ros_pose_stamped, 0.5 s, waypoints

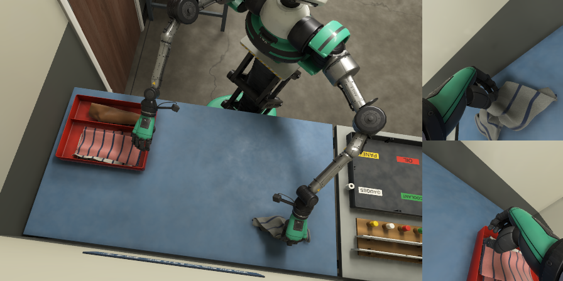R 699 -45 945, 25 15 -95, 80 53 30, 19, tips 15 30 124, 21 64 126, 4 64 125, -13 65 122, -28 66 109. L 533 595 909, 8 6 -99, -79 -60 -10, 0, tips 17 -45 122, 22 -57 125, 4 -58 124, -13 -53 122, -28 -55 109. Base. Camera 844 380 2083, -29 -22 -93, -72 69 7
right_pose: {position: {x: 0.6986, y: -0.0454, z: 0.9447}, orientation: {x: 0.470, y: 0.870, z: 0.130, w: 0.076}}
right_gripper: {position: 0.0190}
right_thumb: {thumb_x: 0.0152, thumb_y: 0.0299, thumb_z: 0.1244}
right_index: {index_x: 0.0211, index_y: 0.0638, index_z: 0.1255}
right_middle: {middle_x: 0.0037, middle_y: 0.0640, middle_z: 0.1252}
right_ring: {ring_x: -0.0128, ring_y: 0.0646, ring_z: 0.1219}
right_little: {little_x: -0.0279, little_y: 0.0662, little_z: 0.1093}
left_pose: {position: {x: 0.5328, y: 0.5951, z: 0.9086}, orientation: {x: -0.895, y: 0.444, z: -0.023, w: 0.044}}
left_gripper: {position: 0.0000}
left_thumb: {thumb_x: 0.0171, thumb_y: -0.0449, thumb_z: 0.1215}
left_index: {index_x: 0.0217, index_y: -0.0568, index_z: 0.1245}
left_middle: {middle_x: 0.0040, middle_y: -0.0576, middle_z: 0.1245}
left_ring: {ring_x: -0.0126, ring_y: -0.0534, ring_z: 0.1218}
left_little: {little_x: -0.0280, little_y: -0.0554, little_z: 0.1095}
base: {forward: 0.0000, left: 0.0000, turn_left: 0.000}

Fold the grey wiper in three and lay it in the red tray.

right_pose: {position: {x: 0.6976, y: -0.0436, z: 0.9451}, orientation: {x: 0.470, y: 0.870, z: 0.129, w: 0.076}}
right_gripper: {position: 0.0198}
right_thumb: {thumb_x: 0.0152, thumb_y: 0.0289, thumb_z: 0.1244}
right_index: {index_x: 0.0211, index_y: 0.0639, index_z: 0.1255}
right_middle: {middle_x: 0.0037, middle_y: 0.0641, middle_z: 0.1252}
right_little: {little_x: -0.0279, little_y: 0.0672, little_z: 0.1093}
left_pose: {position: {x: 0.5307, y: 0.5927, z: 0.9109}, orientation: {x: -0.896, y: 0.440, z: -0.027, w: 0.047}}
left_thumb: {thumb_x: 0.0190, thumb_y: -0.0665, thumb_z: 0.1105}
left_index: {index_x: 0.0203, index_y: -0.0430, index_z: 0.1191}
left_middle: {middle_x: 0.0044, middle_y: -0.0505, middle_z: 0.1213}
left_ring: {ring_x: -0.0126, ring_y: -0.0541, ring_z: 0.1218}
left_little: {little_x: -0.0279, little_y: -0.0562, little_z: 0.1095}
base: {forward: 0.0000, left: 0.0001, turn_left: 0.000}
